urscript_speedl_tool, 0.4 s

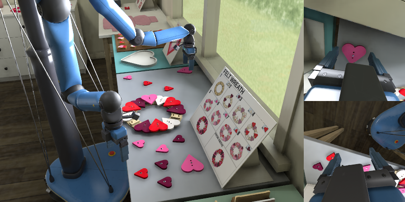R -163 729 814, 0 100 0, -64 0 77, 90. L 196 755 1619, 0 100 0, 24 0 -97, 94. Base. Camera 795, -2 53 85, 100 4 0

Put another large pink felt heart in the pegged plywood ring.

speedl(in_tool([0.000, 0.000, 0.000, 0.00, 0.00, 0.00]), a=5) # right
rq_move(10) # right
speedl(in_tool([-0.004, -0.001, 0.052, 0.00, 0.00, 0.00]), a=5) # left
rq_move(0) # left
set_base([0.000, 0.000, 0.000])
